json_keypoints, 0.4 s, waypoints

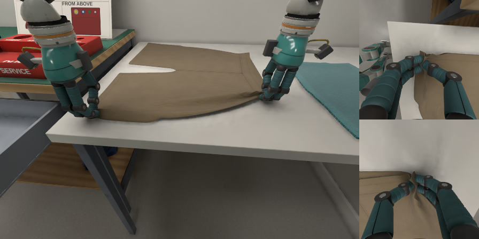R 575 -183 816, 0 2 -100, -100 0 0, 0, tips 0 -17 144, 12 -1 144, -12 -1 145. L 462 240 817, 0 -1 -100, 100 1 0, 0, tips 0 14 144, 12 0 145, -12 1 144. Base. Head 6 40. Camera 192 8 1040, 76 8 -64, 10 -99 0
{"right": {"points": [574.1, -185.0, 936.3, 584.6, -183.0, 816.4, 564.6, -183.0, 816.3], "thumb": [0.0, -16.5, 143.8], "index": [11.5, -0.8, 144.5], "middle": [-11.5, -1.4, 144.9]}, "left": {"points": [462.0, 240.9, 937.3, 472.1, 240.2, 817.3, 452.1, 239.9, 817.3], "thumb": [0.0, 13.8, 143.8], "index": [11.5, 0.3, 144.8], "middle": [-11.5, 0.8, 144.2]}, "base": [0.0, 0.0, 0.000], "head": [0.101, 0.701]}

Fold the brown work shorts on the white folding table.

{"right": {"points": [572.3, -186.9, 940.4, 581.8, -185.3, 820.4, 561.8, -185.4, 820.4], "thumb": [0.0, 5.6, 132.9], "index": [11.5, -16.2, 135.4], "middle": [-11.5, -17.8, 135.0]}, "left": {"points": [459.6, 241.5, 942.4, 468.9, 241.0, 822.3, 448.9, 240.7, 822.4], "thumb": [0.0, -8.3, 132.8], "index": [11.5, 15.8, 136.0], "middle": [-11.5, 15.9, 135.3]}, "base": [0.0, 0.1, 0.000]}
